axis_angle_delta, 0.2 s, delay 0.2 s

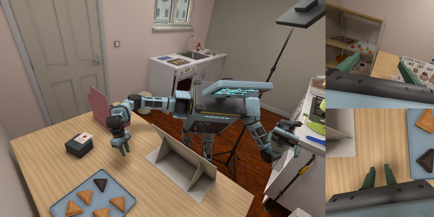R 422 -582 104, 16 30 -94, 86 -50 -1, 26. L 522 192 335, 79 -60 -7, -60 -80 4, 110. Base. Camera 1074 -429 850, -84 4 -54, -1 99 10

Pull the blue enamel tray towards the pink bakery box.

right position: 9.3 -3.5 -1.9; rotation: -0.12 -0.10 -0.99 3.2
left position: 0.0 0.0 0.0
base: 0.0 0.0 0.0
